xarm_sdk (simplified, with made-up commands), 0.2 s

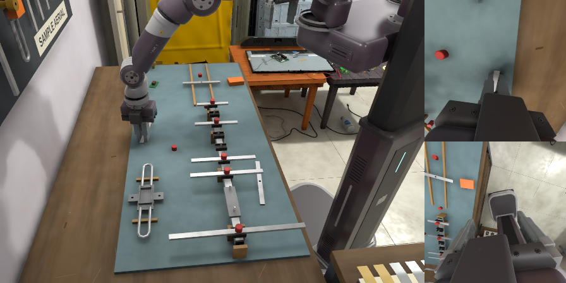R 344 67 260, 0 0 -100, 0 -100 0, 94. L 270 644 22, -1 -1 -100, 61 79 -1, 11. Base. Camera -537 903 667, 66 -42 -63, -53 -85 2
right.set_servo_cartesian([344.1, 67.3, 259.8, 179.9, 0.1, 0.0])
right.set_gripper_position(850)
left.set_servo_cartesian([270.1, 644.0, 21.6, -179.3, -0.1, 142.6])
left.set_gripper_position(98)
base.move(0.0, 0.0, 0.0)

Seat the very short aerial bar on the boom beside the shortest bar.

right.set_servo_cartesian([344.0, 67.3, 259.8, 179.9, 0.1, 0.0])
left.set_servo_cartesian([270.1, 644.5, 21.2, -179.3, -0.1, 142.6])
left.set_gripper_position(0)
